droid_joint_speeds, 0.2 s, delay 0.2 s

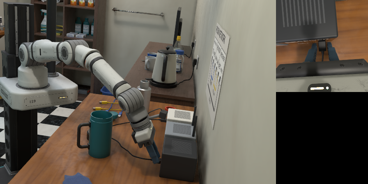R joints -5 71 38 23 51 -52, 885 142 56, 34 34 -88, 71 -70 0, 28. Torso joints 455. Base. Camera 1637 -554 627, -75 58 -31, 59 80 9

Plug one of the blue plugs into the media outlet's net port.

[-0.02, -0.42, 0.43, -0.01, -0.02, 0.02, 0.67, 0.000, 0.000, 0.000, 0.00]
